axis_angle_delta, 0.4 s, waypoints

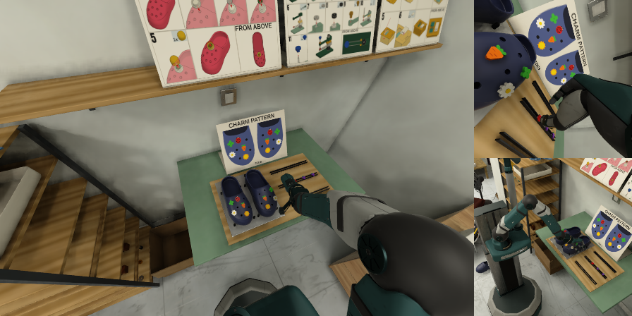R 336 524 943, 44 16 -88, 3 98 19, 17, tips 15 25 125, 16 69 126, 6 43 74. Base. Head 70 50. Camera -34 245 1618, 22 60 -77, 94 -34 0

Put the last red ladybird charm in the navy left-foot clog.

position: 9.8 5.7 -3.5; rotation: -0.94 -0.29 0.17 10.6; gripper: 1.6; thumb: 0.0 0.1 0.0; index: -0.1 0.0 0.0; middle: 0.0 0.0 -0.1
base: 0.0 0.0 0.0
